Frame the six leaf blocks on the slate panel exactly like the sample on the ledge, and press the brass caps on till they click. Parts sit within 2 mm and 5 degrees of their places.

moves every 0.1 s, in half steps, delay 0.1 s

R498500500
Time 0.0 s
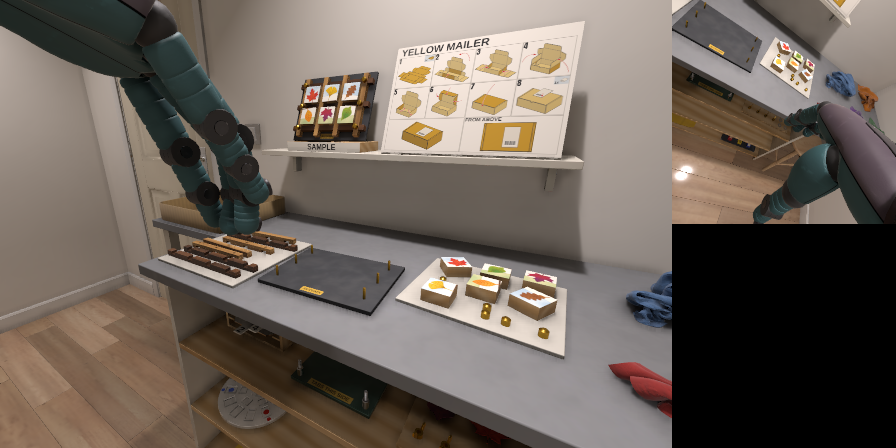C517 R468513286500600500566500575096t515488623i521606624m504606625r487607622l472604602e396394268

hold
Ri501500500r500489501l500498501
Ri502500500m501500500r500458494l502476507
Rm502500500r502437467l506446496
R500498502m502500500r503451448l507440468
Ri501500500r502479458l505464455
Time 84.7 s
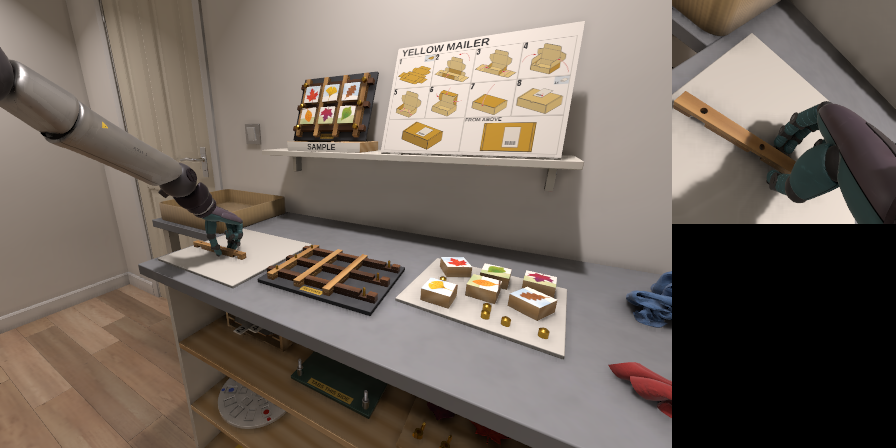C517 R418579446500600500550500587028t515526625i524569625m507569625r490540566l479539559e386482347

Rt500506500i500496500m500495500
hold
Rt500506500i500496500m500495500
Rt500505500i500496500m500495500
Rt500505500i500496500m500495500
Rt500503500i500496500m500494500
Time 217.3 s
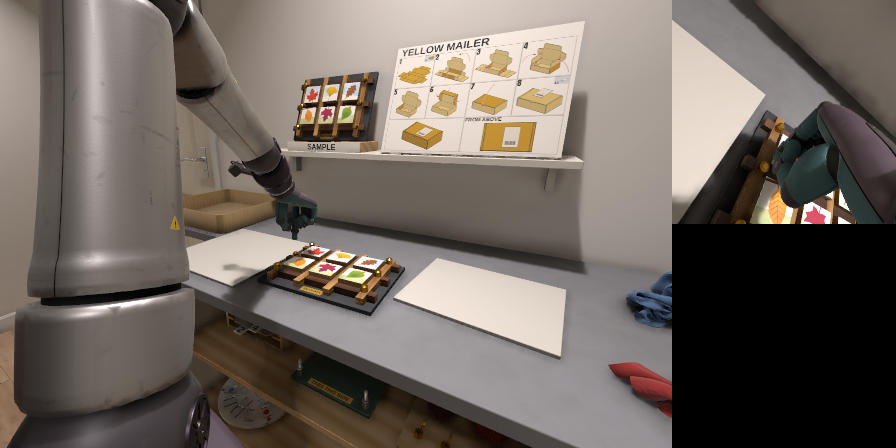C517 R469564428500600500548500588000t524547583i517550625m506543578r490539571l478538563e452473323

R511504515506512499500t498498498i500501500
R517510526512520501500i500499500
R521514535516526500500t499499499i500498500
R526516540518530500500i500498500
R527516543519532498500
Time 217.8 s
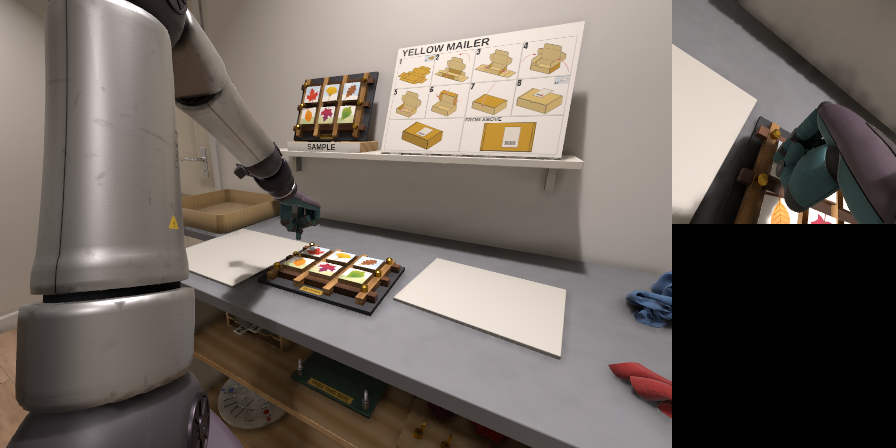C517 R472565433500600506557495582000t522544580i517548625m506544574r490540566l478538560e450474327

R526514540517530498500
R521512535515526497500i500501500
R515512524511518498500
R510512512507510497500
R503516503i500502501
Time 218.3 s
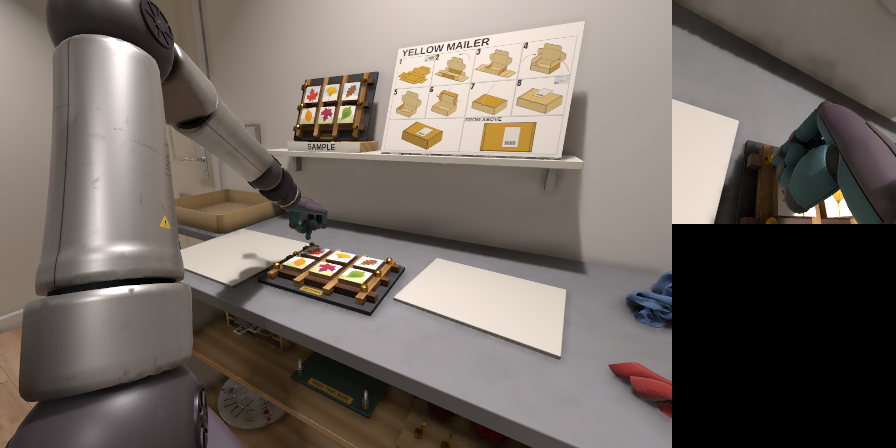C517 R477569442504598517573485567000t521544580i518545624m506544574r490540566l478538560e441480336

R500520498i500502501
R499528496e497508514
R499532496i499502501e495510515
R499538496
Ri499503501
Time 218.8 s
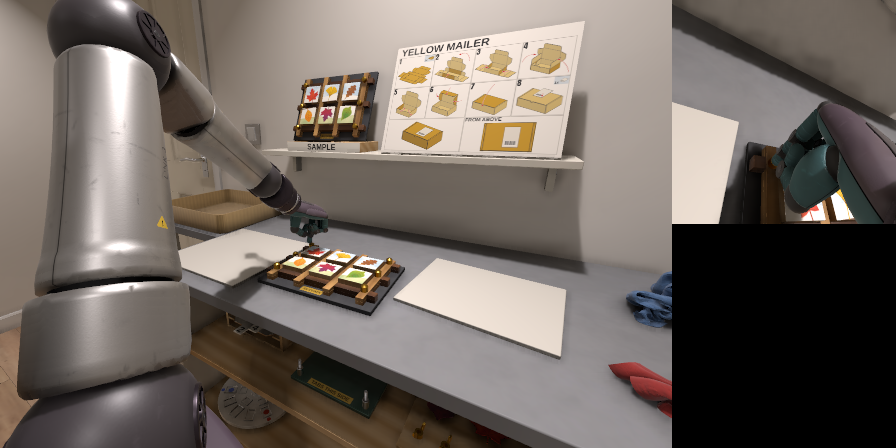C517 R477572443505598520574483565000t521544580i518545624m506544574r490540566l478538560e439482338

R499536494
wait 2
Ri499504501
R501520496
R500492498
R494476482
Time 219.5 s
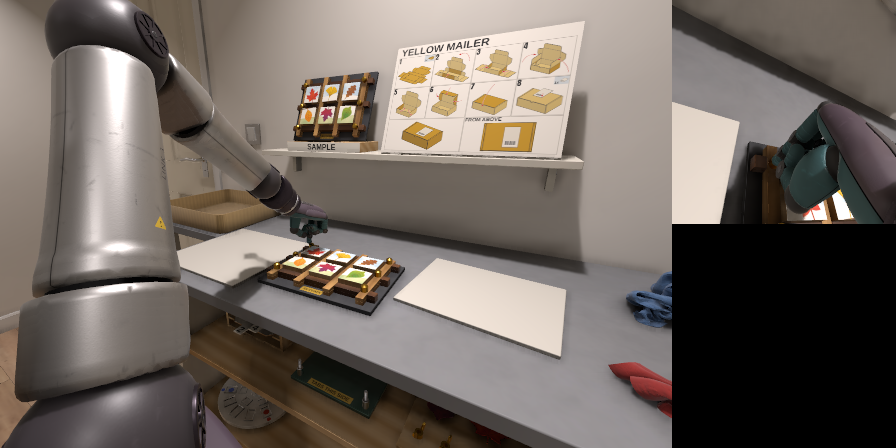C517 R477572443505598520574483565000t521543580i518545623m506544574r490540566l478538560e439482338

R478474452500496502500i499504501
R464480422500494500500i500502501
R455494408500492500500i500501500
R461504424500494500500i500502501
R477510454
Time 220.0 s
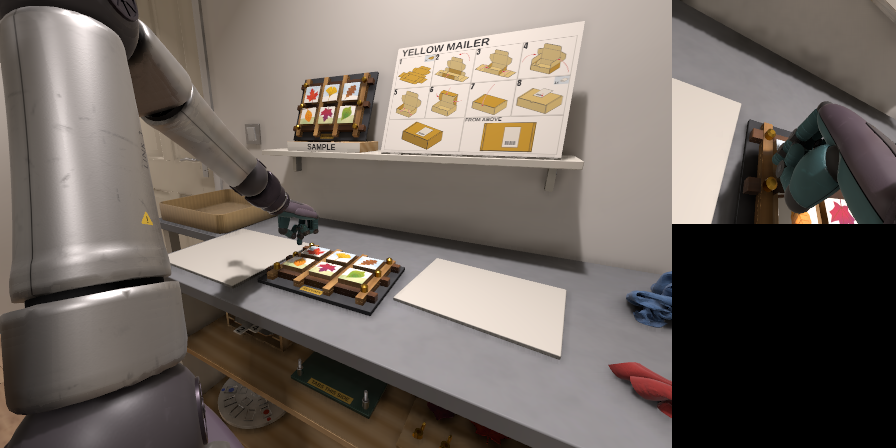C517 R471569431504598519571484568000t521544580i518546624m506544574r490540566l478538560e438476328

R492516482
R499520496
R500526498
R499534496
R497540495
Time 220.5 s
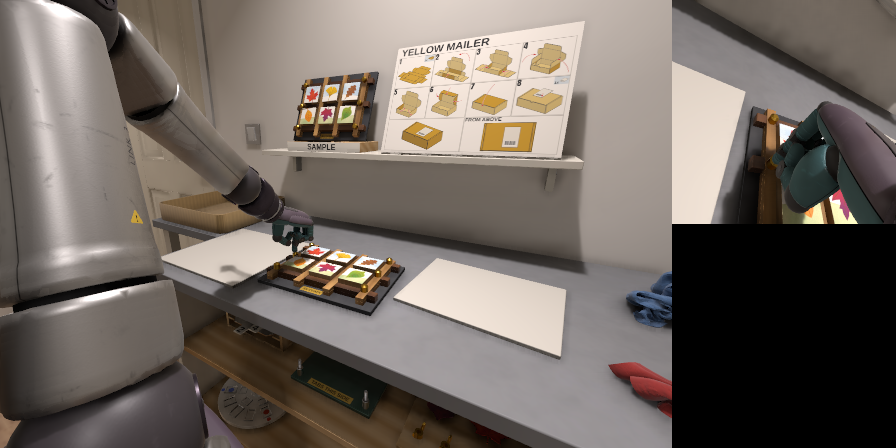C517 R469572427504598520571483568000t521544580i518547624m506544574r490540566l478538560e436475324

hold
Ri499500500
R499538496
hold
hold
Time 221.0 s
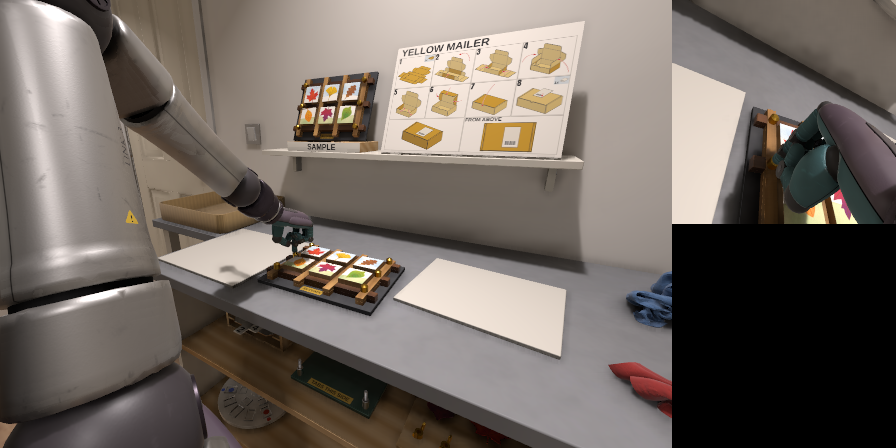C517 R469572427504598521571482568000t521544580i517547624m506544574r490540566l478538560e435476325

R500508498i499501500
R499484494
R486476468496496501500i499501500
R469474438498492500500i499502501
R455486414500490500500i500502501
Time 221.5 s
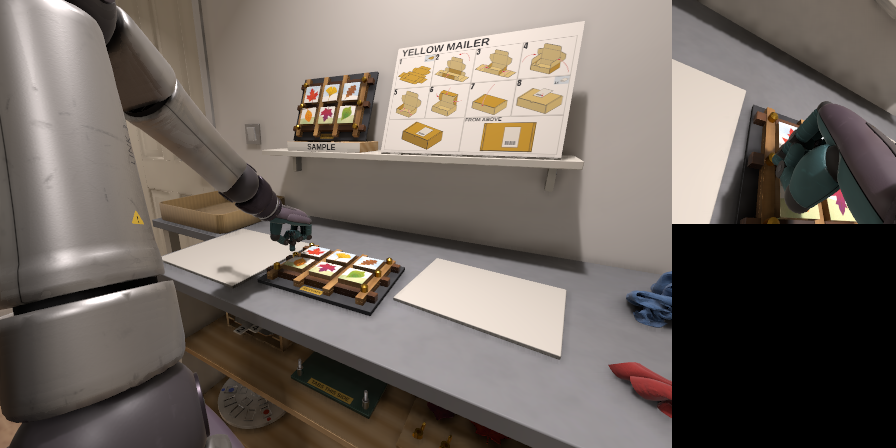C517 R467570424504598519570484570000t521544580i517546624m506544574r490540566l478538560e437475322

R453500414500492500500
R468510440500494502500
R486514470
R498520491
R501524496
